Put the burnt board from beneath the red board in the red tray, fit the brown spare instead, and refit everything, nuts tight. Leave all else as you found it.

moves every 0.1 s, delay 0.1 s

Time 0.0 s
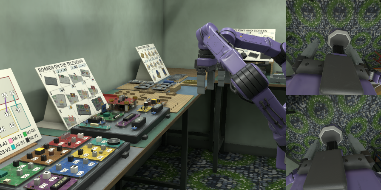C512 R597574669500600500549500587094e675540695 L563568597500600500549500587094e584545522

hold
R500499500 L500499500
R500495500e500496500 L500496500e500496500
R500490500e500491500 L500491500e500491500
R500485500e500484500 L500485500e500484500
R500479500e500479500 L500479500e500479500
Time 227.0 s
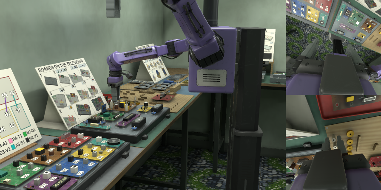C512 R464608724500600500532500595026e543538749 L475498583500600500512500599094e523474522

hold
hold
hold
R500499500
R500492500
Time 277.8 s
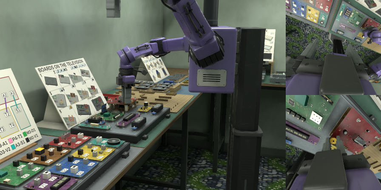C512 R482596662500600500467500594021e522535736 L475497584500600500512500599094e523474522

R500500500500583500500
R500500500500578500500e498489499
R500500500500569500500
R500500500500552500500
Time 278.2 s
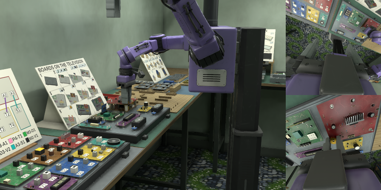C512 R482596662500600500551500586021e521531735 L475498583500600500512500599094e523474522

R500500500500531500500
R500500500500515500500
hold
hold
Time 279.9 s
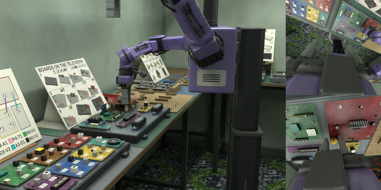C512 R482596662500600500512500599033e521532735 L475497583500600500512500599094e523474522

R500500500500418500500
R500500500500417500500e503516500
R500500500500417500500
R500500500500417500500e503516499
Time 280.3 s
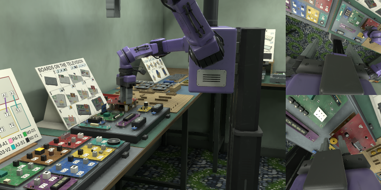C512 R481596662500600500430500572033e522536735 L475498583500600500512500599094e523474522

R500500500500417500500
R500500500500417500500e503516498
R500500500500417500500
R500500500500417500500e504518498
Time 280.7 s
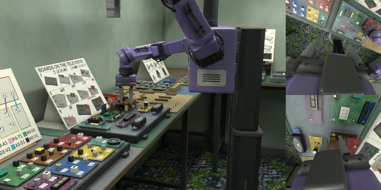C512 R481596662500600500400500490033e522540735 L475498583500600500512500599094e523474522

R500500500500417501500
R501500500500417501500e504517497
R501500500500417501500
R500500500500418500500e504516497
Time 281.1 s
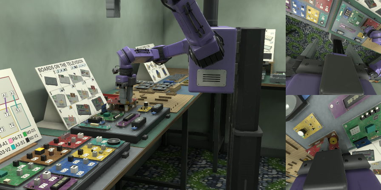C512 R482596662500600500446500416033e523545734 L475498583500600500512500599094e523474522

R500500501500418500500
R500500500500417500500e504517496
R500500500500417500500
R500500500500417500500e504518494
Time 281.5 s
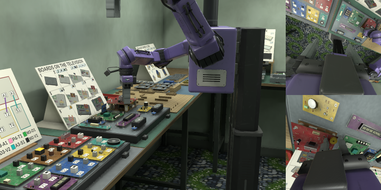C512 R482596662500600500531500405033e525550733 L475498583500600500512500599094e523474522

R500500500500419500500
R500500500500426500500e505517494
R500500500500438500500
R500500500500458500500
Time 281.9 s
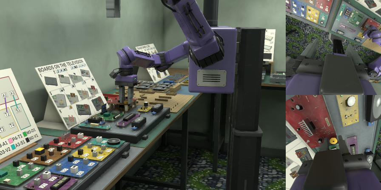C512 R482596662500600500592500461033e526555732 L475498583500600500512500599094e523474522

R500501500500478500467
hold
R500500500500498500500
hold
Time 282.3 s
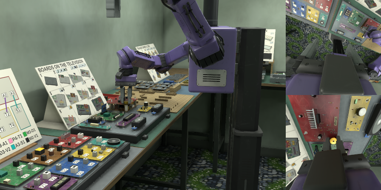C512 R481596662500600500599500488021e526557731 L475498583500600500512500599094e523474522

R500500500500502500500
R500500500500515500500e500499501
R500500500500532500500
R500500500500552500500e498491504
R500500500500567500500
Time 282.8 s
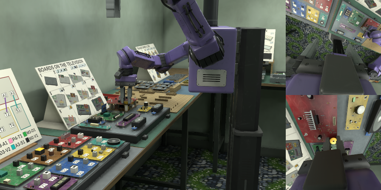C512 R481596662500600500597500476021e526556731 L475498583500600500512500599094e523474522

R500500500500576500500e496486505
R501500500500580500500
R501500500500581500500e497487504
R501500500500582500500
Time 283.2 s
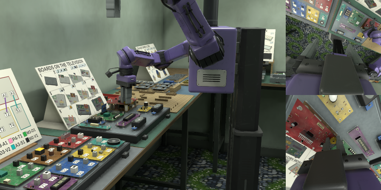C512 R481596662500600500554500416021e525552733 L475498583500600500512500599094e523474522

R501500500500582500500e497487503
R501500500500582500500
R501500500500582500500e497487503
R501500500500582500500
